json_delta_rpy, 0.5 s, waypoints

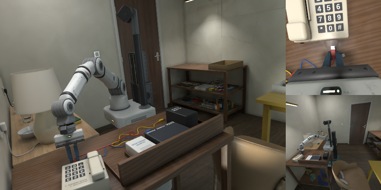R 521 581 33, 3 25 -97, 99 -16 -1, 14. Base. Camera 594 1357 479, -47 -84 -27, -85 51 -11

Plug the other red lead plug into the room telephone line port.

{"arm": {"position": {"x": 5.1, "y": 20.3, "z": -2.0}, "grip": 0.00}}
